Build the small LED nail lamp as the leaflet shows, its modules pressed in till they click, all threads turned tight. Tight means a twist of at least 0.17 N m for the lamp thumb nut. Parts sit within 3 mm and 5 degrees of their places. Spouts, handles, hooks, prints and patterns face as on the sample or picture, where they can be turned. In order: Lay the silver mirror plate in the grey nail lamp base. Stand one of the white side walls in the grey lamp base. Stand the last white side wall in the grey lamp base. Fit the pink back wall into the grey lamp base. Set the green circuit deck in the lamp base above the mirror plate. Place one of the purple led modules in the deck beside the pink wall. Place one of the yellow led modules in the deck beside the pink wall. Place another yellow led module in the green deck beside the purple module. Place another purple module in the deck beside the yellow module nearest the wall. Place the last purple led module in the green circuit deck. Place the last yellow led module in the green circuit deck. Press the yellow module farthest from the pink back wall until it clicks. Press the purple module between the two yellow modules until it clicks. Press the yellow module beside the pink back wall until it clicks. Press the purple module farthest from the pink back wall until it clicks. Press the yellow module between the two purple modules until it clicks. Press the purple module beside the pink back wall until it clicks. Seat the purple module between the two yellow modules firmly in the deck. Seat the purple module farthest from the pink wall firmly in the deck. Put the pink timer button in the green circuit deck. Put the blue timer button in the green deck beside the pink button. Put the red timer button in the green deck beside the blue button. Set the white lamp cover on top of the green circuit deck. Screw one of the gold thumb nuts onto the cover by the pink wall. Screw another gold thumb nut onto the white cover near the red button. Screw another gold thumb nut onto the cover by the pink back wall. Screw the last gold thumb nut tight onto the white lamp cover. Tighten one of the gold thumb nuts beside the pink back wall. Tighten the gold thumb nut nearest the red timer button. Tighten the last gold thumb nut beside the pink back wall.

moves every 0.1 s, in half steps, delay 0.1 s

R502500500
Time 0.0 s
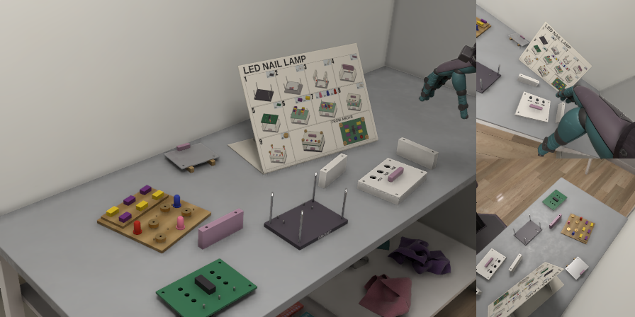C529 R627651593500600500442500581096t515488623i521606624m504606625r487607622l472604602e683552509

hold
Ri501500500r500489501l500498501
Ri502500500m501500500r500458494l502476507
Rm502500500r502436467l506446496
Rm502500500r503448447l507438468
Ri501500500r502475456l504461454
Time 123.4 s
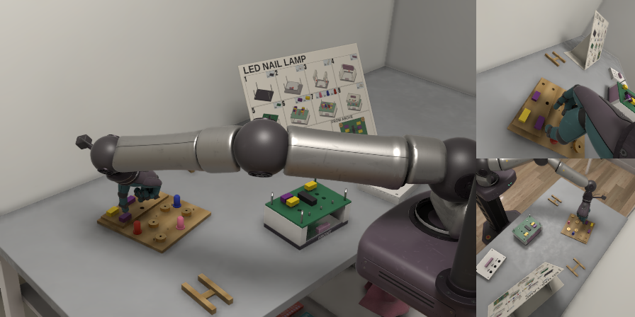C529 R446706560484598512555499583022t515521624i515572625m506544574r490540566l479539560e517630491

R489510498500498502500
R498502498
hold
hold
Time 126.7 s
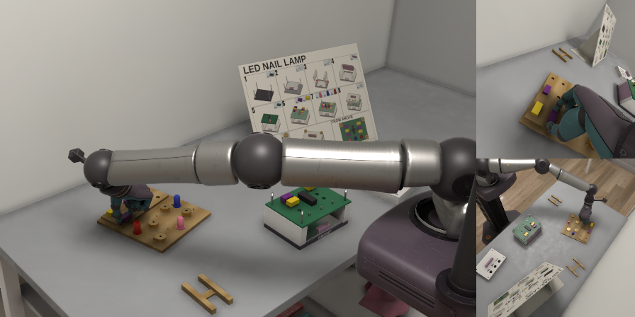C529 R442714560483598512554499584012t515527624i515566625m506544569r490540561l479540555e517639496

hold
Rm500500497r500501498l500501498
R502492500
R502486500
R508472500m500501498r499501499l500501499
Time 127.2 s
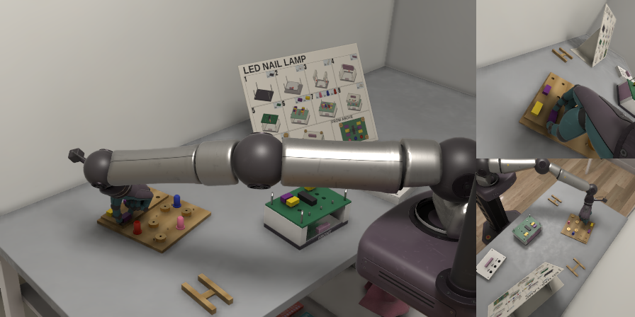C529 R442714560483598512554499584012t515527624i515566625m506544565r491541558l479540552e517638496

R519458502500502500500
R540446506500504500500
R573442510500506500500r500501499
R603442514500508500500
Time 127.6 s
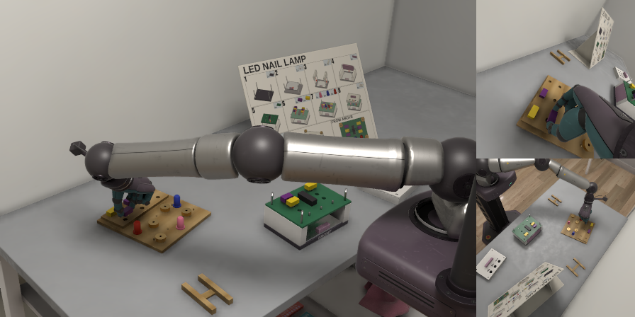C529 R444708560483598512555499584013t515527624i515566625m506545563r490541557l478541551e517633493

R628446515500510500500
R640450517500510500500
R646454517500512500500
R647458519500512500500
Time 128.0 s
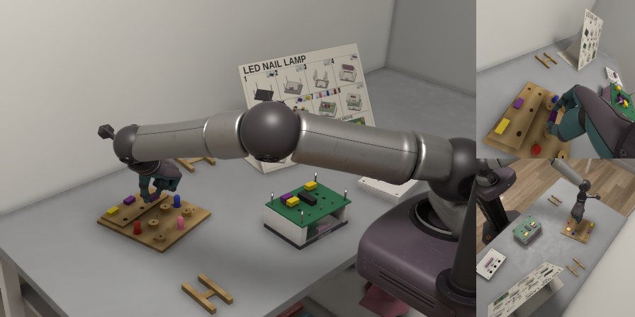C529 R461700562483598512559500581013t515527624i515566625m506545563r490542556l478541551e520615482

R649460519500512498500
R649464519500512498500
R649466519500512498500
R649468519500512500500
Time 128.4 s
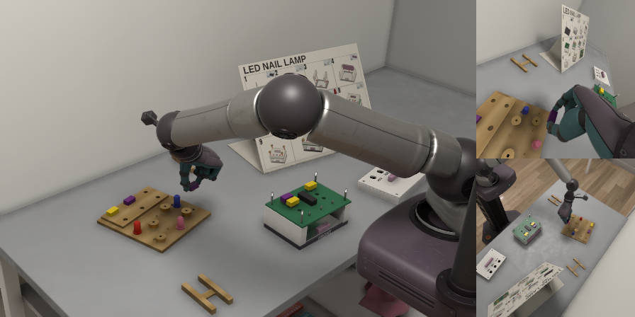C529 R481694565484598513563500578013t515527624i515566625m506545563r490542556l478541551e527600475

R649470519500512500500
R649472519500512500500
R651476519500512500500
R651478519500512500500
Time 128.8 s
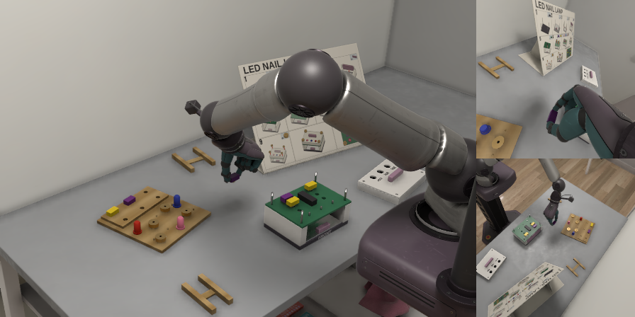C529 R508688568485598514568500573013t515527624i515566625m506545563r490542556l478541551e533590473

R651482519500512498500
R649490519500512498500
R649498519500512498500
R640510519500510500500
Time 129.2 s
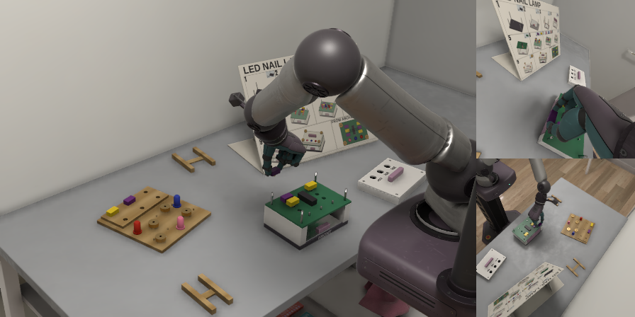C529 R531686572486598515573500569013t515527624i515566625m506545563r490542556l478541551e539582475

R624522516500510500500
R596534511
R562540506502506500500
R535536503
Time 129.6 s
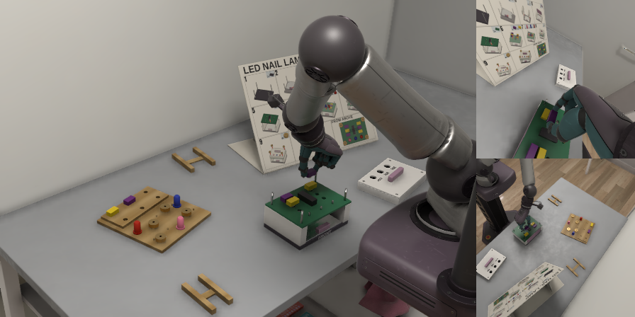C529 R550688574487598515576500565013t515527624i515566625m506545563r490542556l478541551e539580480

hold
hold
hold
hold
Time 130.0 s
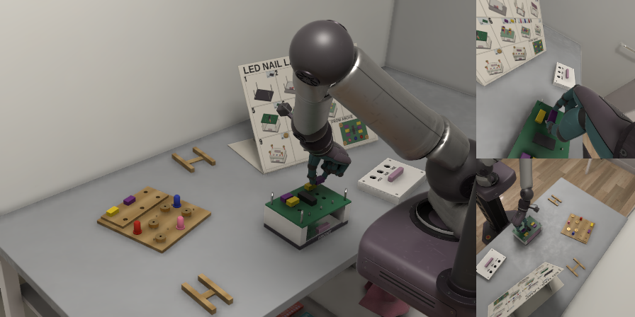C529 R556693575487598517577499564013t515527624i515566625m506545563r490542556l478541551e537583483

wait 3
R502500500
hold
hold
R502514500
R502526500
R502532500
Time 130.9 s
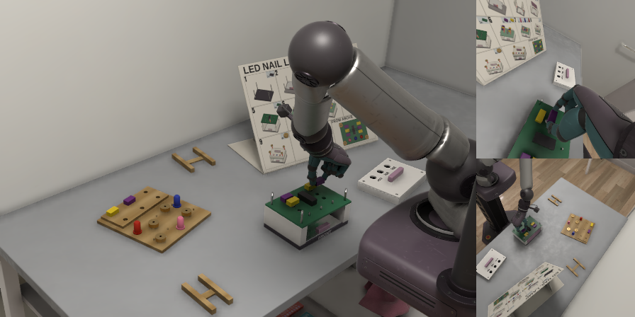C529 R556694575487598517577499563013t515527624i515566625m506545563r490542556l478541551e536583483

R502528500
R502522500
R502516500
R502510500
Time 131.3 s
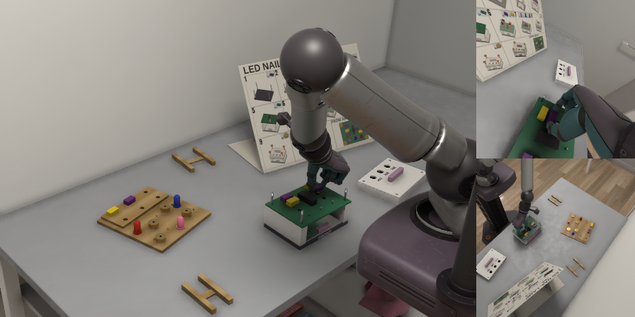C529 R556699575487598517577499563013t515527624i515566625m506545563r490542556l478541551e534586485

hold
hold
hold
Rt501506499i501494499
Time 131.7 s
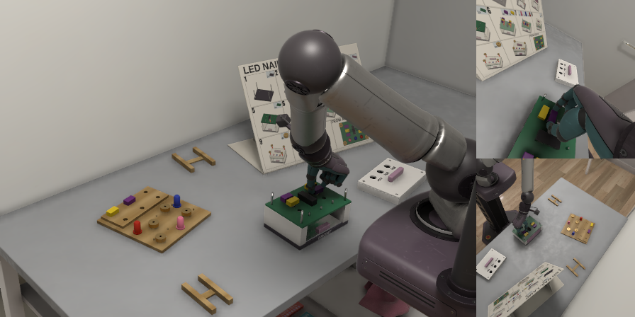C529 R556700575487598517577499563013t515527624i515566625m506545563r490542556l478541551e533587485

Rt499500500i500499500
Rt500498500i500502500
Rt500496500i500504500
hold
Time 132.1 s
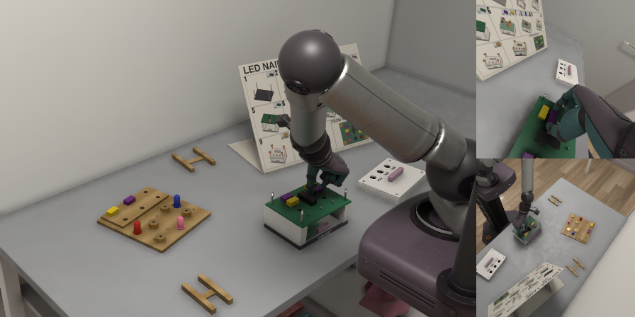C529 R556700575487598517577499563015t515526624i515567625m506545563r490542556l478541551e533587485

Rt500498500m500500501
Ri500502500m500499505r500500503l501498503
Rt500499500m500498507r500499504l500498505
Rm500498508r500499507l500499504
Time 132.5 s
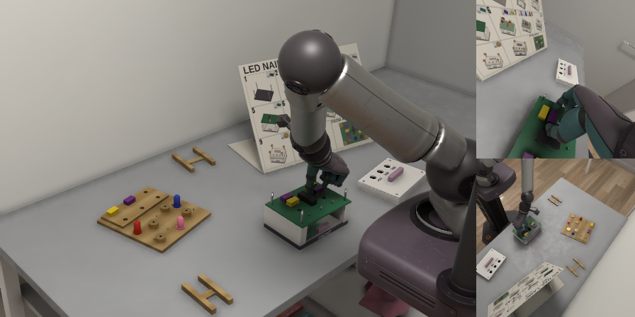C529 R556700575487598517577499563019t515523624i515570625m506545564r490542557l479541552e533587485

Rm500500506r500499505l500499502
Rm500500502r500499504l500500502
Rm500501502r500500502
hold
Rr500500501l501500502
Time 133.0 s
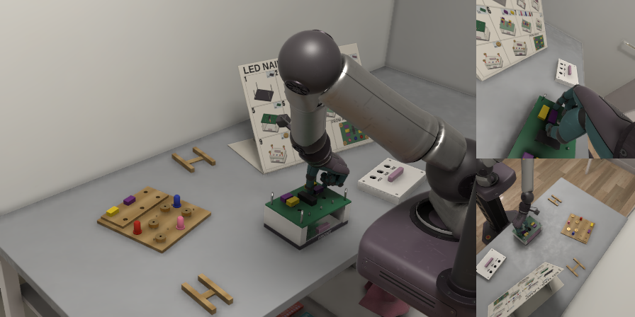C529 R556700575487598517577499563019t515523624i515572625m506543573r490541565l478539557e533587485

R502496500t500498500i500501500
R500480500
R492460500
R467452500500498502500
R437456501503496504500l500500501
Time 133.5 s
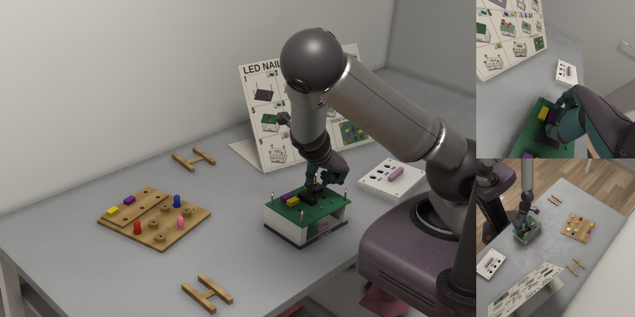C529 R555698575487598517577499563021t515522624i515572626m506544573r490540565l479539559e534586484

R402468501505492505500m500500501
R378478500505490505500r500500501
R363486499505488505500
R357492498505488505500
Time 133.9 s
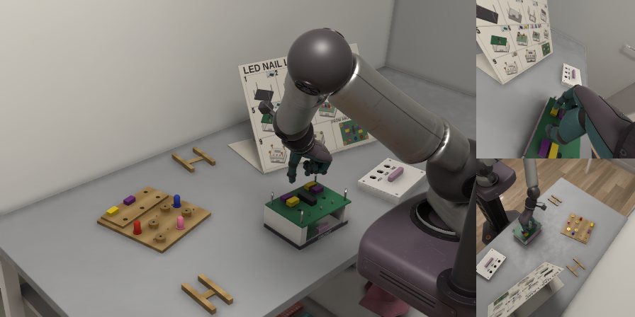C529 R544692575485597518576500565022t515521624i515573626m506544574r490540565l479539559e536585478

R353496499506488507500
R353500499506488507500
R353502501506488507500
R355506501506488507500
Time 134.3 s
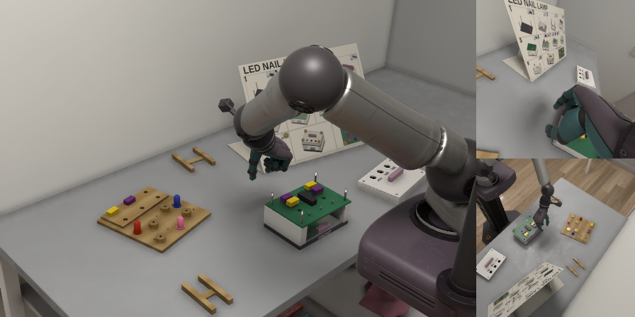C529 R521691575481596520571500570022t515521624i515573626m506544574r490540566l479539560e532591474

R355508501506488507500e472546512
R355510499506486507500e471550516
R355512499506486507500
R355516499504488507500
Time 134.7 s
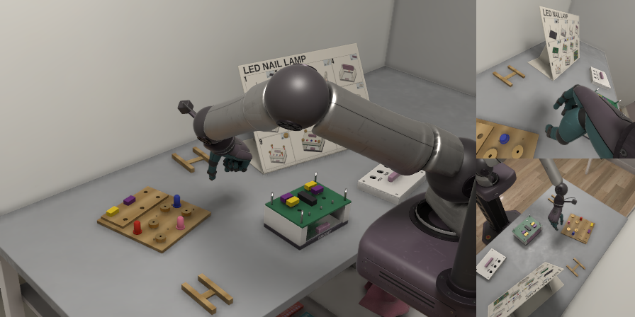C529 R494692575476595521566499575022t515521624i515573626m506544574r490540566l479539560e527599475

R357522500504488509500
R357526500504488509500
R359534500504488507500
R365540501504488507500
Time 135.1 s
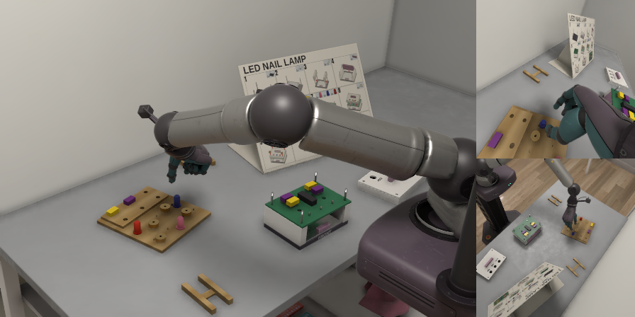C529 R470695576471593522561500579022t515521624i515573626m506544574r490540566l479539560e522609480

R382550499504490507500
R404556499504490507500
R434556499
R463550499
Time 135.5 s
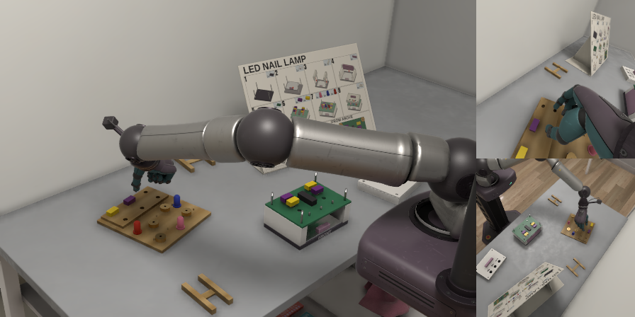C529 R450703576467592522556500583022t515521624i515573626m506544574r490540566l479539560e518624488

R484532499
hold
R500504500
hold
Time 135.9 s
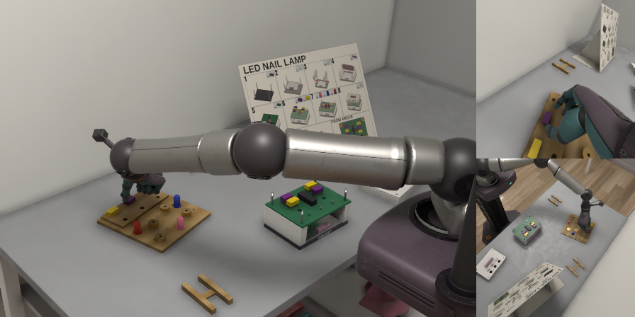C529 R444709576466591522555500584022t515521624i515573626m506544574r490540566l479539560e517631492

hold
hold
R493506506
R486516511
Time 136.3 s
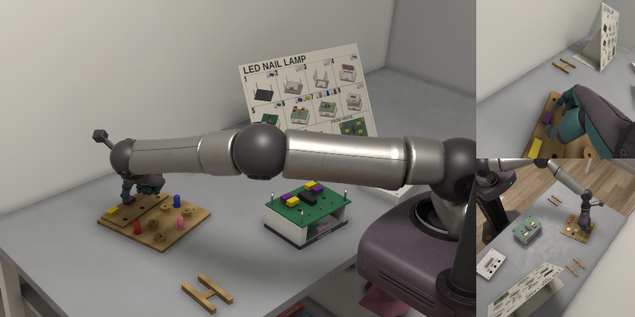C529 R444709576466591522555501584022t515521624i515573626m506544574r490540566l479539560e517631492

R486524511
R493526507
R498518502
hold
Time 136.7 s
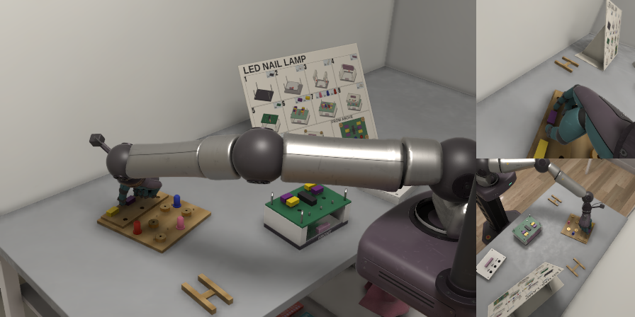C529 R442713577466591522555500584022t515521624i515573626m506544574r490540566l479539560e517636496

hold
Rt500504501i500495500
hold
Rt500504500i500495500
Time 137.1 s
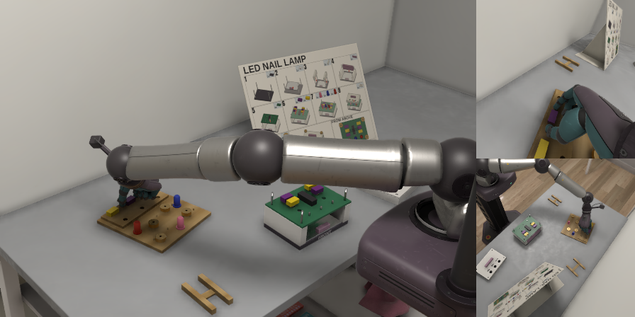C529 R442714577466591522555500584020t515522625i515571626m506544574r490540566l479539560e517637497

Rt500506500i500494500
Rt500506500i500494500
R504500499i500499500
Rt500503499i500496499
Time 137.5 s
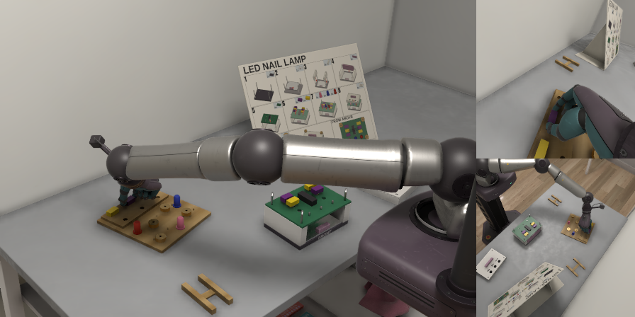C529 R442714577465591522555501584014t515526625i515566626m506544574r490540566l479539560e517637497

Rt500508498i501492498m500500499r500500498l500500499
Rt500512496i502487496m500500497r500500497l501500497
Rt500513496i502486496
Ri502486496m500500497r500500497
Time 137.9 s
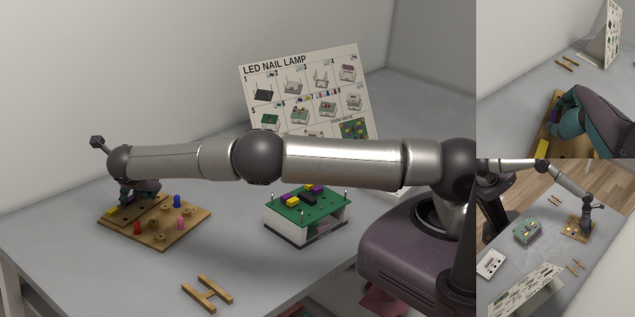C529 R442714577465591522555501584012t516527624i516565625m507544572r490540564l479539558e517637496

Rt500513497m500500497r500500497l501500498
Rm500500497l500500498
Rm500500497r500500497l500500498
Rm500500497r500500497l500500498
hold
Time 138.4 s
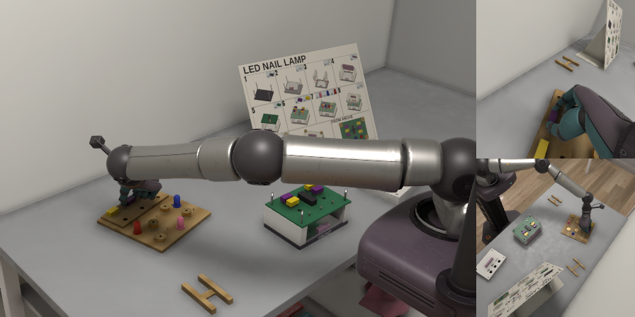C529 R442714577466591522555501584012t516527624i516565625m507544569r490540561l479539555e517637496

Rm500500497r500501497l500501498
R502496500
R502488500m500500497l500501498
R508474498
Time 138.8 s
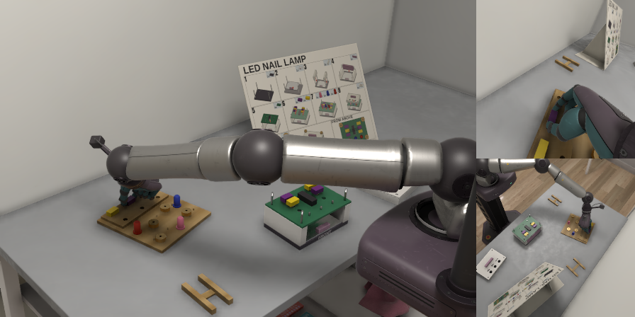C529 R442714577466591522555501584012t516527624i516565625m507544565r491541557l479540552e517637496

R518456496t501509498i501490498m500501498r499501499l500501499
R539444492500502500500t500506499i500493499m500501500r499502500
R571436488500506500500t501506499m500500502l500500501
R600438480500510500500r500500502
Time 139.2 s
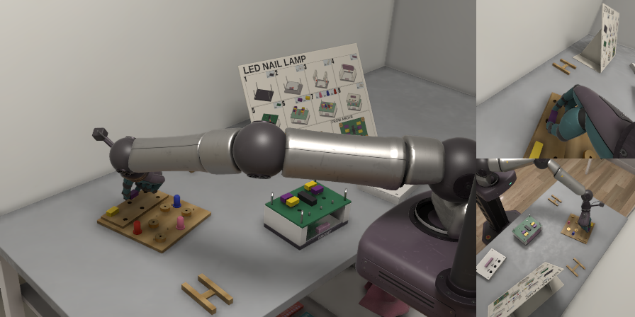C529 R445708577466591522555501583013t515527625i515566626m507545563r490542557l478541551e517631493

R625440475500512500500i501493498m500500502l501499502
R637446472500512500500t500508498i501492498
R643450471500512500500t500510498i501491498r500501500
R647454470500512498500t501511497i502490497m500500499r500501499l500501499
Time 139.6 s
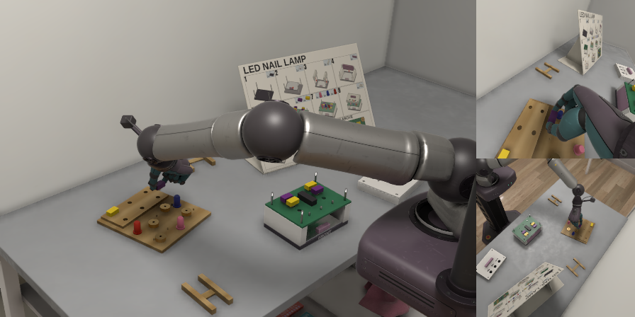C529 R464698573466591524560501580013t515527625i515565626m507544565r490542558l479540553e520615480

R647458470500514498500t501512497i502488497r500501498
R649462470500514498500t501513497i502487496m500501498l500501498
R649464472500514500500i502486496
R649468470500512500500r500501499
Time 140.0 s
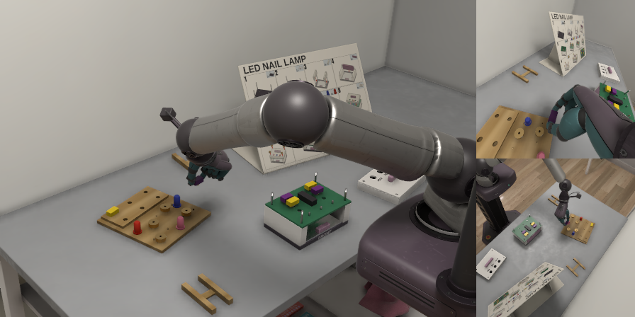C529 R487692568469591526565501576013t515527624i515565626m507545564r490543557l478541552e528602469

R649470470502512498500i502487496
R649474470500514498500
R649476470500514498500
R649484470500514500500
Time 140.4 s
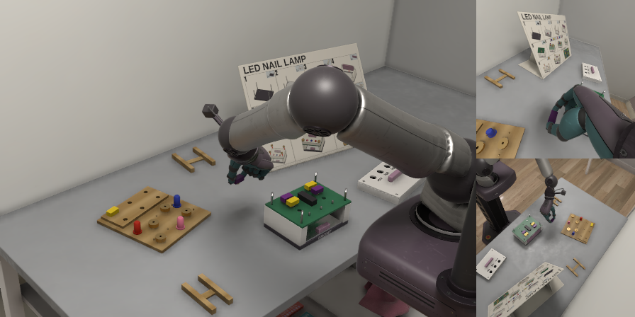C529 R511687563471591528570500571013t515527625i515565625m507545563r490543556l478542551e536592461

R649492470500514500500
R641506472500512500500
R625520475500512498500t501510498i501491498
R596534481t501506499i501494499r500499500
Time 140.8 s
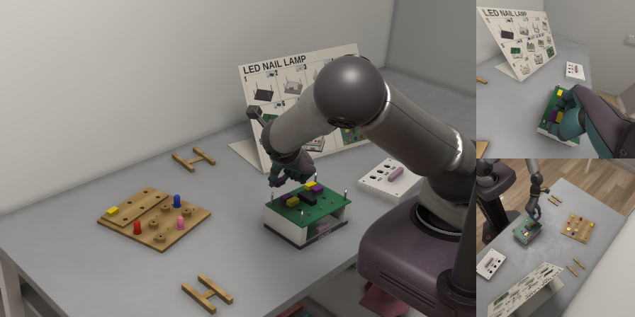C529 R534686559473591530575501566013t515527625i515565625m507545563r490543556l478542551e544586455

R563540487t501507499m500499502r500499501l500500501
R535536493500504500500r500499502l500499502
R518524498500502500500m500499502
hold
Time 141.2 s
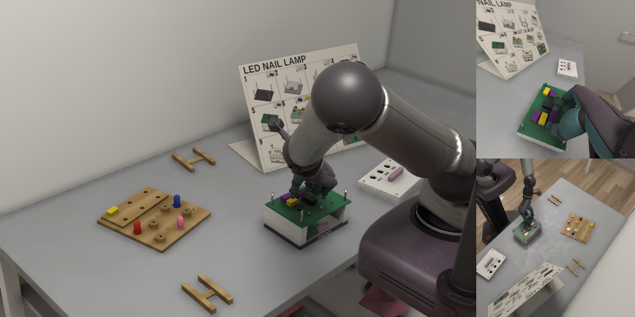C529 R543692556474591531577500564013t515527625i515566626m507544564r490542557l478541552e543588454

hold
hold
hold
R502512500
R502526500
